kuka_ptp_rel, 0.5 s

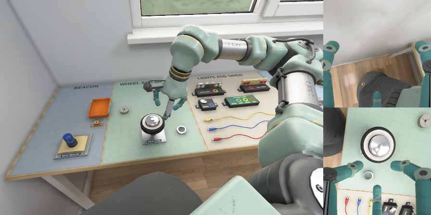R joints 99 66 -87 129 -118 103 -108, 408 -271 146, 18 14 -97, 76 -65 5, 58, tips 0 -37 146, 32 18 146, -32 19 146. L joints 153 0 20 133 -6 124 145, 45 383 410, 52 35 -78, 85 -18 49, 142, tips 0 82 147, 71 -41 147, -71 -41 147. Torso joints 246. Base. Head -33 44. Camera 92 -46 524, 61 -39 -69, -54 -84 0

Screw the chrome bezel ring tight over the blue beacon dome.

R: PTP_REL {A1 -2.94, A2 2.66, A3 -6.63, A4 -2.60, A5 -4.44, A6 3.39, A7 -7.63}
R: GRIP(57.5)
L: PTP_REL {A1 -0.06, A2 0.01, A3 0.03, A4 0.02, A5 0.02, A6 0.02, A7 0.01}
